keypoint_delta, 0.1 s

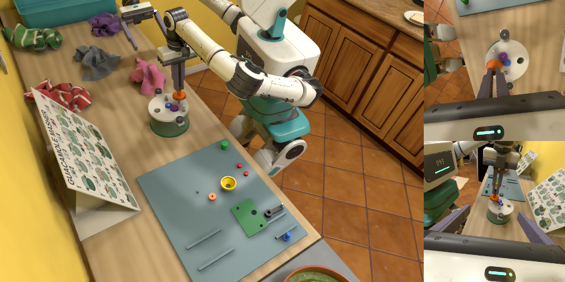R -199 651 1073, 49 43 -76, -84 0 -54, 128. L -83 717 891, 0 100 0, -85 0 -52, 9. Base. Camera 893, 4 75 66, 100 -6 0

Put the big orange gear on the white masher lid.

R500500500 L500501500507501505492501496 B500500500
